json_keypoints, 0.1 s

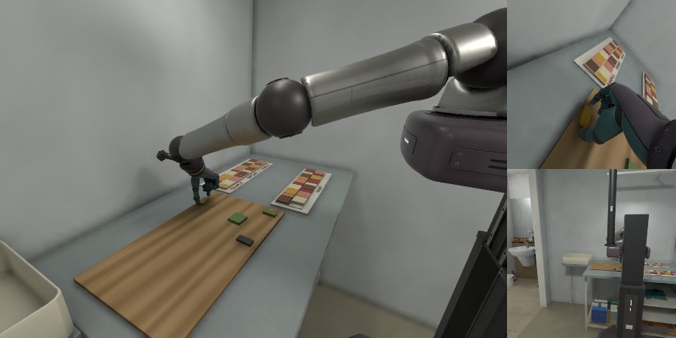R 707 -11 833, 0 0 -100, 17 -99 0, 37, tips 15 11 125, 15 82 126, 6 43 74, -10 40 66, -21 39 60. Base. Camera 211 548 1212, 44 -83 -35, -88 -48 2
{"arm": {"points": [707.5, -10.9, 952.7, 702.6, 17.3, 832.7, 712.1, -39.0, 832.6], "thumb": [15.0, 10.8, 124.5], "index": [15.0, 82.5, 125.6], "middle": [6.4, 43.4, 73.9], "ring": [-9.8, 40.4, 65.8], "little": [-20.9, 38.8, 59.6]}, "base": [0.0, 0.0, 0.000]}

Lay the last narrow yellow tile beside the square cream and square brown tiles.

{"arm": {"points": [707.7, -10.3, 944.7, 703.3, 15.2, 824.7, 711.9, -35.6, 824.6], "thumb": [15.0, 14.8, 124.5], "index": [15.0, 77.5, 125.6], "middle": [6.4, 43.5, 73.6], "ring": [-9.9, 40.4, 65.4], "little": [-20.6, 38.9, 59.6]}, "base": [0.1, 0.0, 0.000]}
